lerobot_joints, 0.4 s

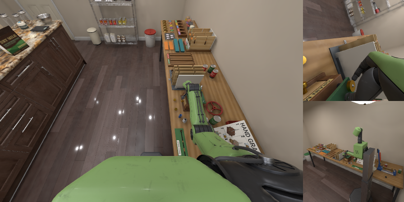R joints 25 12 68 -48 -30, 648 -311 129, 17 -48 -86, 94 33 1, 19, tips 15 23 124, 15 71 125, 6 44 72, -10 40 65. Torso joints 922. Base. Head 0 58. Camera 119 0 803, 53 0 -85, 0 -100 0
{"j1.pos": 24.9, "j2.pos": 11.5, "j3.pos": 68.2, "j4.pos": -47.5, "j5.pos": -30.0, "grip.pos": 20, "thumb_x.pos": 15.1, "thumb_y.pos": 23.3, "thumb_z.pos": 124.2, "index_x.pos": 15.0, "index_y.pos": 70.7, "index_z.pos": 125.4, "middle_x.pos": 6.4, "middle_y.pos": 43.8, "middle_z.pos": 72.1, "ring_x.pos": -9.9, "ring_y.pos": 39.9, "ring_z.pos": 64.6, "t1.pos": 922.2, "forward.pos": 0.0, "left.pos": 0.0, "turn_left.pos": 0.0, "pan.pos": 0.0, "tilt.pos": 57.9}

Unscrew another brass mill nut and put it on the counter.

{"j1.pos": 28.7, "j2.pos": 12.0, "j3.pos": 64.7, "j4.pos": -53.2, "j5.pos": -16.5, "grip.pos": 20, "thumb_x.pos": 15.3, "thumb_y.pos": 22.7, "thumb_z.pos": 124.3, "index_x.pos": 14.9, "index_y.pos": 70.4, "index_z.pos": 125.5, "middle_x.pos": 6.4, "middle_y.pos": 43.9, "middle_z.pos": 73.7, "ring_x.pos": -9.9, "ring_y.pos": 40.0, "ring_z.pos": 65.8, "t1.pos": 922.2, "forward.pos": 0.0, "left.pos": 0.0, "turn_left.pos": 0.0, "pan.pos": 0.0, "tilt.pos": 57.9}
